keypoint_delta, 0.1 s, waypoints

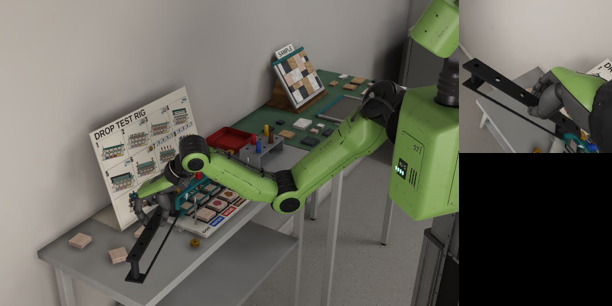R -190 825 1185, 0 100 0, -98 0 22, 23, tips 15 28 124, 23 66 125, 7 66 125, -10 43 56. Base. Camera 972, 0 47 88, 100 0 0

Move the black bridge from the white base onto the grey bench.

R500528508487501505514501497t502519494i499492498m499490496r500500500 B500500500
